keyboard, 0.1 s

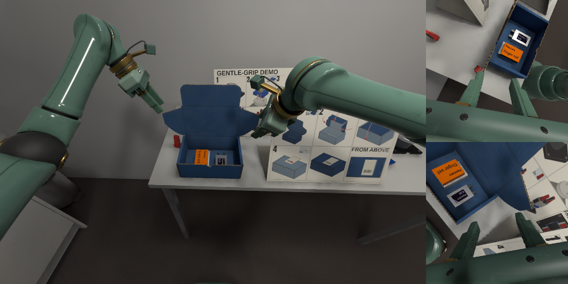R 141 296 371, -18 84 50, 39 -41 82, 61. L -176 268 440, 46 89 4, 19 -6 -98, 44. Base. Head 0 45. Camera 511, 0 70 71, 100 0 0

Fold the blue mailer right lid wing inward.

L> d1 f2 w9 i1 e3 l1
